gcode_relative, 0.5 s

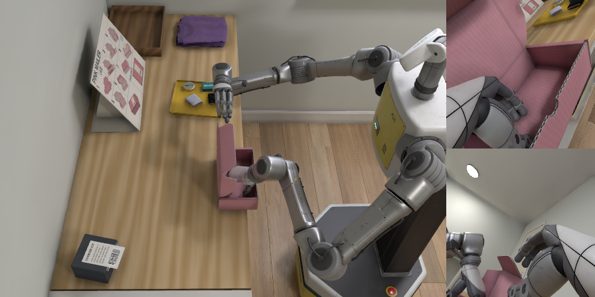R 633 -149 979, -2 89 -45, 8 45 89, 39, tips 14 23 134, 25 78 135, 7 79 135, -11 79 131. L 591 37 799, -1 0 -100, -88 48 1, 30, tips 15 -27 134, 25 -74 135, 7 -73 135, -12 -74 131. Base. Camera 727 1115 2292, -4 -65 -76, -100 3 3

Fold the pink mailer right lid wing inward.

T1 G91 G1 X0.9 Y-41.6 Z-15.9 A0.4 B20.4 C0.1 S39.0
T2 G91 G1 X0.0 Y0.0 Z0.0 A0.0 B0.0 C0.0 S32.7
T2 M100 (middle) 0.1 -0.3 -0.2
